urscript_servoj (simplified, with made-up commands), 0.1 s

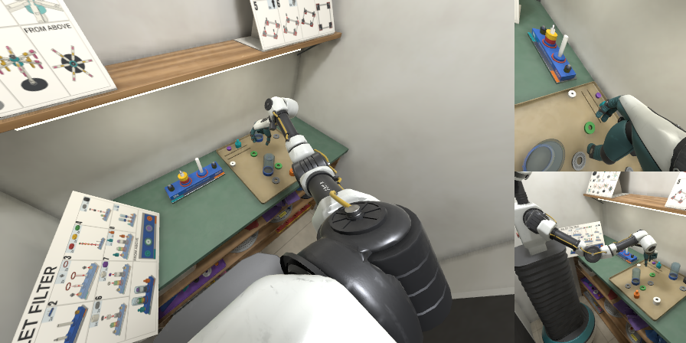R joints 41 36 60 53 -77 -44, 567 -478 156, 0 0 -100, 89 45 0, 50, tips 15 14 124, 24 79 126, 7 79 126, -10 40 66, -22 39 60. Torso joints 442. Base. Head -38 50. Camera 54 -53 720, 50 -39 -77, -62 -79 0
servoj([0.7079, 0.6238, 1.0459, 0.9186, -1.3499, -0.7679])
rq_move(123)
set_thumb([0.015, 0.014, 0.124])
set_index([0.024, 0.079, 0.126])
set_middle([0.007, 0.079, 0.126])
set_ring([-0.010, 0.040, 0.066])
set_little([-0.022, 0.039, 0.060])
set_torso([0.442])
set_base([0.000, 0.000, 0.0000])
set_head([-0.6641, 0.8725])

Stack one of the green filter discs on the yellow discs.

servoj([0.5218, 0.7418, 1.1547, 1.0637, -1.2763, -0.7416])
set_thumb([0.015, 0.014, 0.125])
set_index([0.024, 0.080, 0.126])
set_little([-0.021, 0.039, 0.060])
set_base([0.000, 0.000, -0.0003])
